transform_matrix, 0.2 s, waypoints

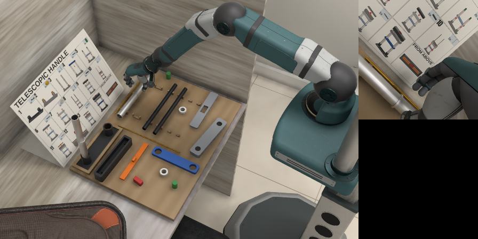R 741 47 81, 3 -6 -100, 99 14 2, 40, tips 15 19 124, 21 75 126, 4 74 126. Base. Camera -82 989 1456, 34 -51 -79, -83 -56 1
matrix: -0.137 0.990 0.028 0.741 0.988 0.139 -0.064 0.047 -0.067 0.019 -0.998 0.081; gripper: 0.040; thumb: 0.015 0.019 0.124; index: 0.021 0.075 0.126; middle: 0.004 0.074 0.126
base: 0.000 0.000 0.000

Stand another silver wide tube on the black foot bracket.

matrix: -0.110 0.994 0.012 0.743 0.993 0.110 -0.048 0.042 -0.049 0.006 -0.999 0.080; index: 0.021 0.074 0.126
